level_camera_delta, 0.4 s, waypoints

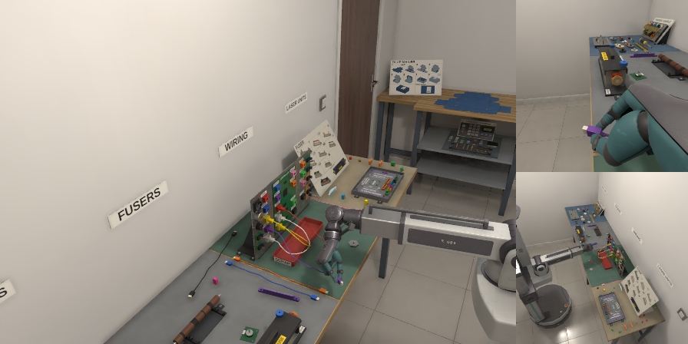R 220 1021 1068, 35 78 -52, -83 0 -55, 0, tips 15 39 121, 16 59 122, 7 33 70, -8 29 64, -17 31 56. Base. Camera 1964, -3 47 88, 100 6 0

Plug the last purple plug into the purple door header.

R495489483500482499500t501506498i501494498m500500500r500499500l500500502 B500500500
